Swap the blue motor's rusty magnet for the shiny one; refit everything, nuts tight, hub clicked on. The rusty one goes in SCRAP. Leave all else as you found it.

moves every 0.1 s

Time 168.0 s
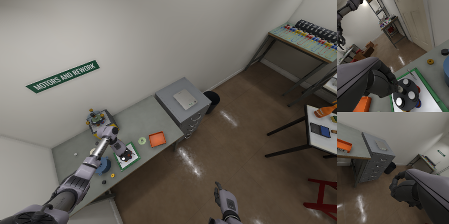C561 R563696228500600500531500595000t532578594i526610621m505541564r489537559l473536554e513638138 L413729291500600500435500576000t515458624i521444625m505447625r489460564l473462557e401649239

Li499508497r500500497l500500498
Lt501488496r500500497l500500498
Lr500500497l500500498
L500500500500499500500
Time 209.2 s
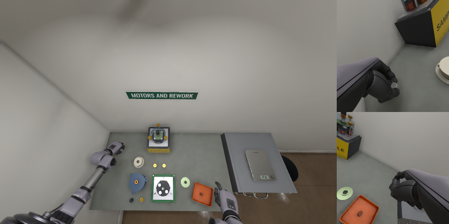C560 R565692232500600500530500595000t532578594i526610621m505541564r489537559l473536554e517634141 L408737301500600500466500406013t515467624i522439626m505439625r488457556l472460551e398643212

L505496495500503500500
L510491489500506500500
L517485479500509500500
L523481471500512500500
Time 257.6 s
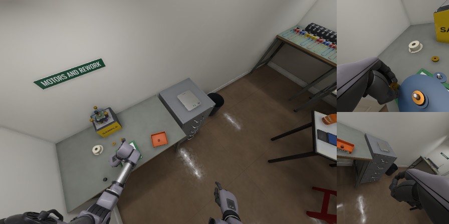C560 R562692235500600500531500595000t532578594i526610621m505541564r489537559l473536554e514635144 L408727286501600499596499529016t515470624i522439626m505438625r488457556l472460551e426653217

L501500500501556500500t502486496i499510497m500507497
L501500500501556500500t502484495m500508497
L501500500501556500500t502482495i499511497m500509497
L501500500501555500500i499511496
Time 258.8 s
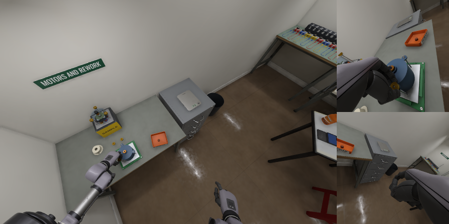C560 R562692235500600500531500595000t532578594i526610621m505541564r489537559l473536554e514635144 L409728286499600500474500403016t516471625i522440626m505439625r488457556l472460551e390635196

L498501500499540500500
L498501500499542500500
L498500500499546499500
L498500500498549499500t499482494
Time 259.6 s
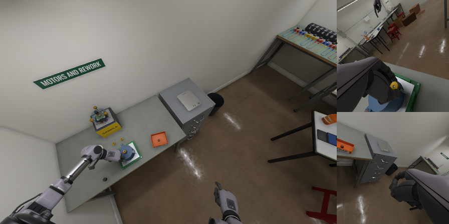C560 R562692234500600500531500595000t532578594i526610621m505541564r489537559l473536554e513635144 L409728285500600501401499511016t516470624i522439626m505439625r488457556l472460551e379634225

L499500502499557500500
L499500502498558501500
L499500502498557501500
L500500503499555501500
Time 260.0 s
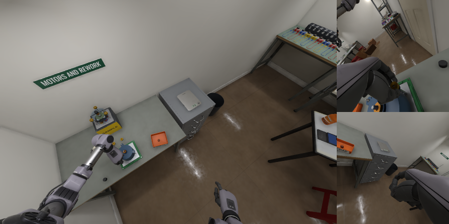C560 R562692235500600500531500595000t532578594i526610621m505541564r489537559l473536554e513635144 L408728285500600501440499580016t515469624i522439626m505438626r488457556l472460551e395644235

L500500503499547501500
L501499502499536501500
L501499502499521501500
L501500502499509501500
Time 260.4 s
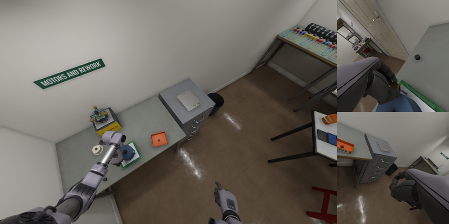C560 R562692234500600500531500595000t532578594i526610621m505541564r489537559l473536554e513635144 L408728286501600501488500599016t515469624i522439626m505438626r488457556l472460551e408649238

hold
hold
L501500501500495500500t500486496i499511497m500508497
L501500501500489500500t500494499i500505499m500503499
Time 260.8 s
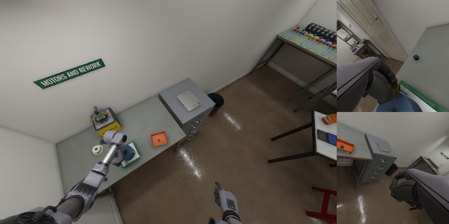C560 R562692234500600500531500595000t532578594i526610621m505541564r489537559l473536554e514635144 L408728286500600500488500599016t515469624i522438626m505438626r488457556l472460551e409649238

L500500501500479500500t501500500i500500499m500499500
L501500501500470500500t501500500i500499500
L501500501500458500500t500501500
L501500500500449500500i500499500m500500499
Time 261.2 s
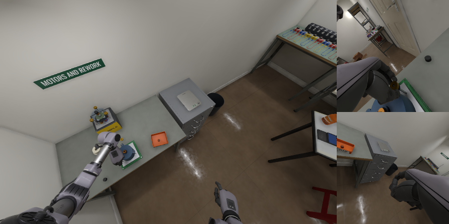C560 R562692235500600500531500595000t532578594i526610621m505541564r489537559l473536554e514635144 L408728286499600501451499587020t515471624i522435626m505435626r488457556l472460551e399646237

L501499500500445499500t500503500i500499500m500498500
L500499500499444499500t500506500i501495499m500494500r500501502l500501502
L500499499499444499500i501493499m500494500r500501505l500501504
L501499499500444499500t500502500m500497500r500501505l501502505
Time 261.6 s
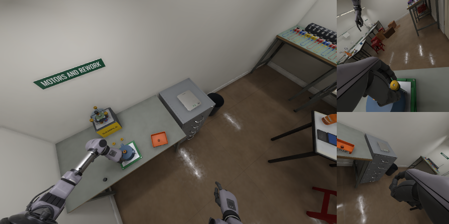C560 R562692235500600500531500595000t532578594i526610621m505541564r489537559l473536554e514635144 L408728286498600500404498528030t515476625i522431626m505430626r488458558l473461553e383637228

L501499499500445499500i500499500r500501506l500501505
L501499499500444498500r500501505l500501504
L502499499500446498500r500501504l500500503
L502500499500449499500
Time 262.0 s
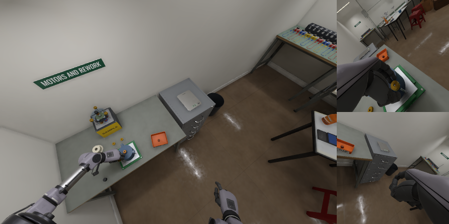C560 R562692235500600500531500595000t532578594i526610621m505541564r489537559l473536554e514635144 L408728286499600499412499453031t515476624i523430626m505430626r489459565l473462559e376630214

L502500500500453499500
L502500500501457500500
L501500500501458500500
L502500500501458500500
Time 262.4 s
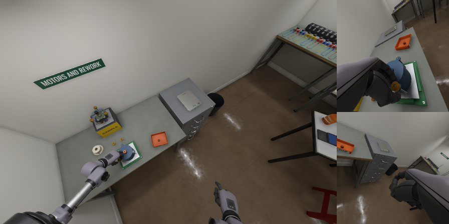C560 R562692235500600500531500595000t532578594i526610621m505541564r489537559l473536554e513635144 L408728286499600499449499414031t515476624i523430626m505430626r489460566l473462559e386634199

L501501500500458500500
L501501500500457500500
L501501500500455500500
L501501501501452500500
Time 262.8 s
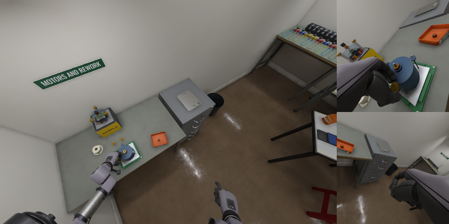C560 R562692235500600500531500595000t532578594i526610621m505541564r489537559l473536554e513635144 L409728286500600499513499401031t515476624i523430626m505430626r489460566l473462559e400639192

L500501502501448500500
L499500501500446500500
L499500501500444501500
L499501501500443501500
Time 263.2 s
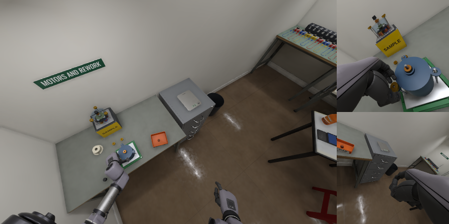C560 R562692234500600500531500595000t532578594i526610621m505541564r489537559l473536554e513635144 L409728286501600500576499435031t515476624i523430626m505430626r489460566l473462559e415646196

L500501501500443501500
L499500500499445500500
L499500500499444500500
L499500500499444500500
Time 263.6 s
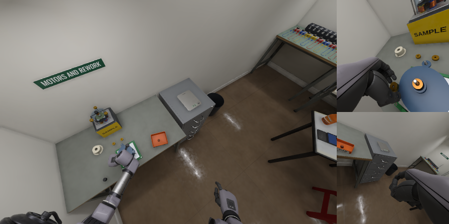C560 R562692235500600500531500595000t532578594i526610621m505541564r489537559l473536554e513635144 L409728286501600501600499508031t515476624i523430626m505430626r489460566l473462559e425652211

L500500500499445500500
L500500499498447500500
L499499499498457500500
L499499499498467500500
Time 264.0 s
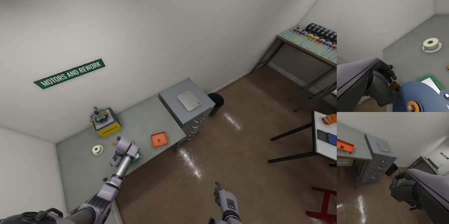C560 R562692235500600500531500595000t532578594i526610621m505541564r489537559l473536554e514635144 L408728286500600501571499570031t515476624i523430626m505430626r489460566l473462559e424653227

L500499499499482500500
L500500500499494500500
hold
L500500500
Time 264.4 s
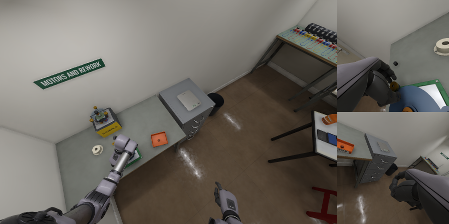C560 R562692235500600500531500595000t532578594i526610621m505541564r489537559l473536554e514635144 L408728286500600500559500581031t515476624i523430626m505430626r489460566l473462559e422653230

Lt500498500i500503500m500503500
Lt500495500i499506500m500506500
Lt500495500m500506500
L500500500500501500500t500495500i499506500m500506500
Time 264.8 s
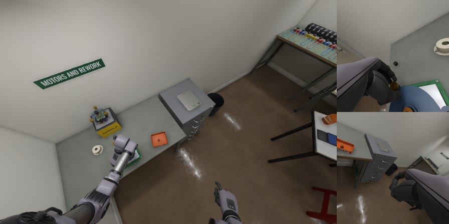C560 R562692235500600500531500595000t532578594i526610621m505541564r489537559l473536554e514635144 L408728286500600500559500581022t515472624i522435626m505435626r489460566l473462559e422653230

L500500500500503500500t500496500i499506500m500502499
L501500500500507500500t501500500i500504500
L501501500500512500500t501493498i500504498m500505498
L501501500500522500500t501488496i500506497m500508497r500500497l500500497
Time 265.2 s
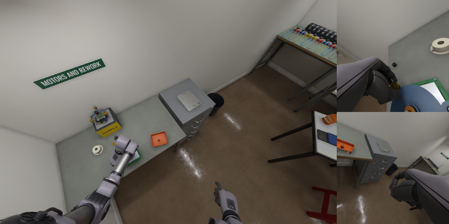C560 R562692235500600500531500595000t532578594i526610621m505541564r489537559l473536554e514635144 L408728286500600500566500575019t516471625i522437626m505436625r489460566l473462559e423653229

L501500501500533500500t500486495i499507497m500508497
L501500500500543500500t500489497i500506499m500507498r500500497
L501500500500550500500t500488496i499507498m500508497r500500497l500500498
L501500500501554500500t500486496m500509497l500500498
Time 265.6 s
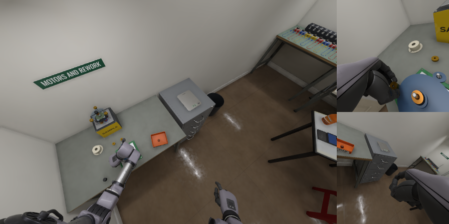C560 R562692235500600500531500595000t532578594i526610621m505541564r489537559l473536554e513635144 L409728286501600499596500528017t516470624i522438625m505437626r489460562l473462556e426653217

L500500500501556500500t500484495i499508497r500500497l500500498
L500500499501555500500r500499497l500499498
L500500499501555500500l500499498
L500500499501554500500i500506498r500499498l500499498
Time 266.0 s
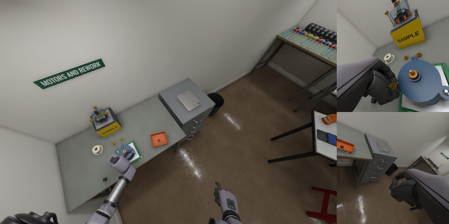C560 R562692235500600500531500595000t532578594i526610621m505541564r489537559l473536554e514635144 L409728286500600499588499453016t515470624i522439625m505437625r488459558l473461553e420649200

L499499499500555500500
L499500499500554499500r500499498l500499498
L499500499501554499500
L498499499501549499500
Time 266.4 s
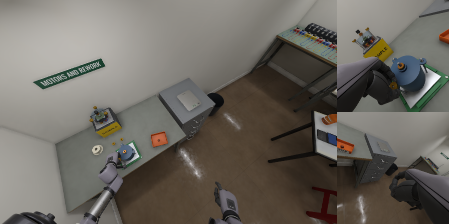C560 R562692234500600500531500595000t532578594i526610621m505541564r489537559l473536554e514635144 L409728286500600499529499404016t515470624i522439625m505437625r488458556l472460551e405641192

L498499500500543499500
L498499500500540499500
L498500501500539500500
L497500501500539500500
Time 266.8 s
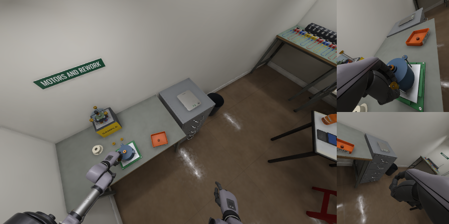C560 R562692234500600500531500595000t532578594i526610621m505541564r489537559l473536554e514635144 L409728285500600499478499403017t515470624i522439625m505437626r488458556l472460551e391636196

L498499501500540499500
L498500501499542499500
L499500501499544499500
L499499501499549499500
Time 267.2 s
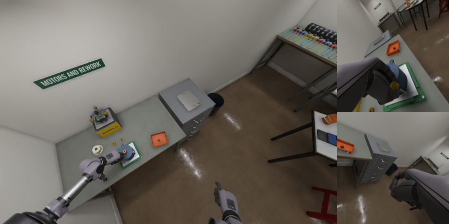C560 R562692235500600500531500595000t532578594i526610621m505541564r489537559l473536554e514635144 L409728285499600500422499437016t516470624i522438625m505438625r488458556l472460551e378631208

L499499501499552499500t499484495i499508498r500499500
L499499501499555499500
L499499502499555499500
L499499502499554500500
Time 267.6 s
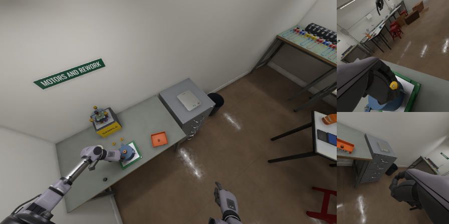C560 R562692234500600500531500595000t532578594i526610621m505541564r489537559l473536554e513635144 L408728285499600501400499506016t515469624i522438625m505438625r488457556l472460551e379634224

L499499502499555500500
L499499502499555500500
L500499502499554500500
L500499502499554501500
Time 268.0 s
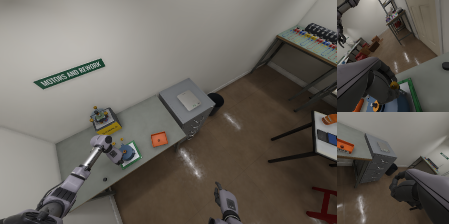C560 R562692235500600500531500595000t532578594i526610621m505541564r489537559l473536554e513635144 L408728285501600501433499575016t515469624i522438625m505437626r488457556l472460551e394643235

L500499502499552501500
L501499502499543501500
L501499502499532501500
L501499501500517501500
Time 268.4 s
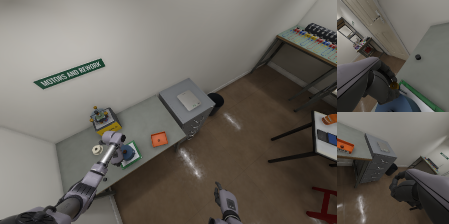C560 R562692234500600500531500595000t532578594i526610621m505541564r489537559l473536554e513635144 L408728286501600500488500599017t514469624i522438625m505437626r488457556l472460551e408649238

L501499501
hold
hold
L500499501500495500500t500489497i500506498m500506498
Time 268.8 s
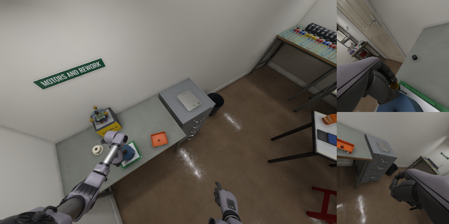C560 R562692234500600500531500595000t532578594i526610621m505541564r489537559l473536554e514635144 L408728286500600500494500600017t514469624i522438625m505437626r488457556l472460551e410650238

L500499501500489500500t500497499i500502499m500502499
L500499501500479500500t500501500i500499500m500499500
L500500500500470500500
L500500500500458500500t500501500
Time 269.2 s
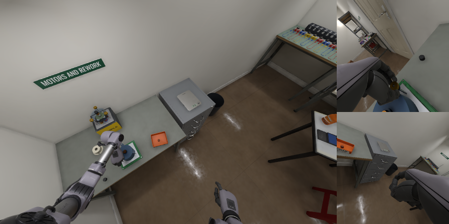C560 R562692235500600500531500595000t532578594i526610621m505541564r489537559l473536554e514635144 L408728286500600500467500595020t514471624i522436626m505435626r488457556l472460551e404647238

L500500500500450500500t500501500i500499500m500499500
L500499500500445500500t500503500i500497500m500497500
L500499499501444499500t501505500i501494499m500493499r500502503l500501503
L500499499501445499500i501494499m500495499r500501505l500501504
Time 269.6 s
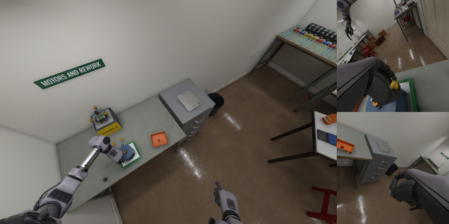C560 R562692235500600500531500595000t532578594i526610621m505541564r489537559l473536554e514635144 L408728286499600500412499547027t514474624i522432625m505432626r488457557l472461551e387640231

L500500499500445499500i500497500m500498500r500501505l500501505
L500500499501445499500i500500501r500501505l500501505
L500501499501445500500m500501500r500501505l500501504
L500501499501447500500i500501500r500501504l500501503
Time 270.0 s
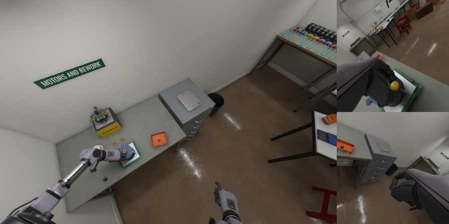C560 R562692235500600500531500595000t532578594i526610621m505541564r489537559l473536554e514635144 L408728286499600499404498471031t515476624i523429626m505430626r489459564l473462558e376631218

L501501499501449500500
L501500499502453500500
L501500500502456500500
L501500500501458500500
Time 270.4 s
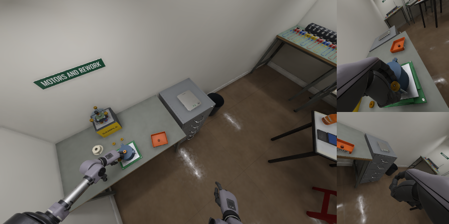C560 R562692235500600500531500595000t532578594i526610621m505541564r489537559l473536554e514635144 L409728286500600499438499422031t515476624i523430625m505430625r489460566l473463559e383632202

L501500501501460501500
L501500500501460501500
L501500500501459501500
L501501500501456501500
